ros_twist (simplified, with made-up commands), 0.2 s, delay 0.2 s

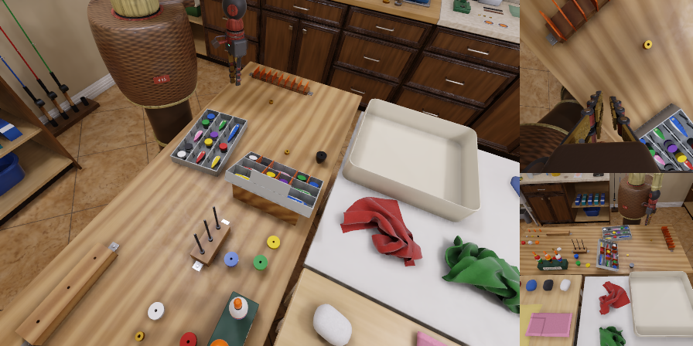R 256 296 86, 1 -1 -100, 100 6 1, 14. Base. Camera 1139 -46 707, -52 29 -81, 43 90 5

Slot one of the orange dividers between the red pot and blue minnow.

twist: {linear: {x: -0.138, y: 0.190, z: -0.001}, angular: {x: 0.00, y: 0.02, z: 0.84}}
gripper: {position: 0.014}
cmd_vel: {linear: {x: 0.000, y: 0.000}, angular: {z: 0.00}}
